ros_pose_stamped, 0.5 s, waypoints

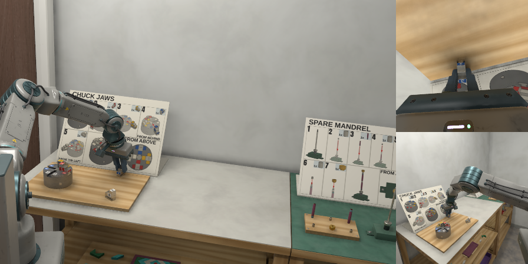R 687 -299 43, 29 -19 -94, 56 83 0, 18. Camera -964 -232 799, 92 -20 -34, -18 -98 7
pose: {position: {x: 0.6866, y: -0.2986, z: 0.0429}, orientation: {x: 0.288, y: 0.941, z: -0.049, w: 0.169}}
gripper: {position: 0.0176}

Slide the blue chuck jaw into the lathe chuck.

pose: {position: {x: 0.6870, y: -0.2953, z: 0.0750}, orientation: {x: 0.284, y: 0.943, z: -0.048, w: 0.169}}
gripper: {position: 0.0000}
